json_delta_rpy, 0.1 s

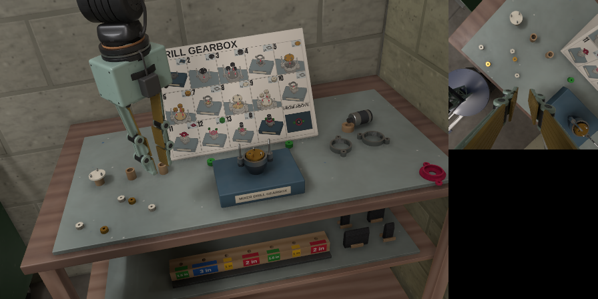R 545 -269 160, 1 -2 -100, 60 -80 2, 28. Camera -162 -364 637, 82 -6 -56, -15 -98 -11

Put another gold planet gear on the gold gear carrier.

{"arm": {"position": {"x": -4.9, "y": 25.6, "z": -4.9}, "rotation": {"roll": -0.1, "pitch": -0.3, "yaw": -6.7}}}
